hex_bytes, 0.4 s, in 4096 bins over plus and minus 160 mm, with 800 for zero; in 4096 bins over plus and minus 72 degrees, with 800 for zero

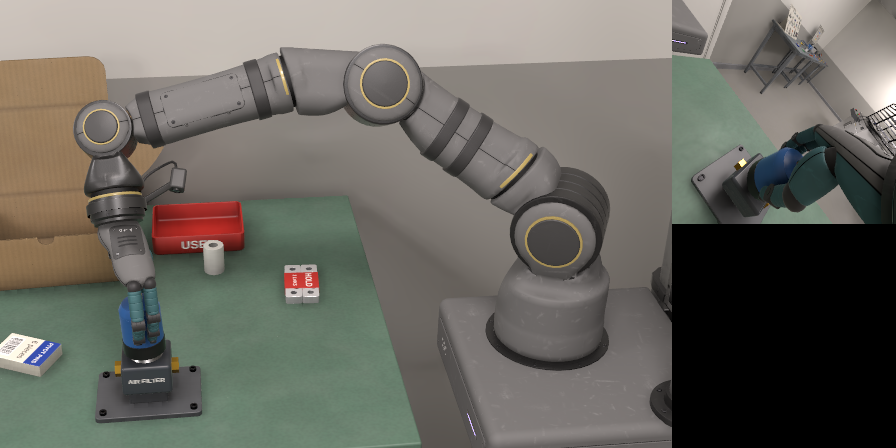R -210 705 1047, 0 100 1, 28 0 -96, 37, tips 14 14 104, 20 64 105, 4 64 105. Base. Camera 808, 0 48 88, 100 -1 0

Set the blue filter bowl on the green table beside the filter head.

8038077A78017FF822B92800800800800800800800800800800800800
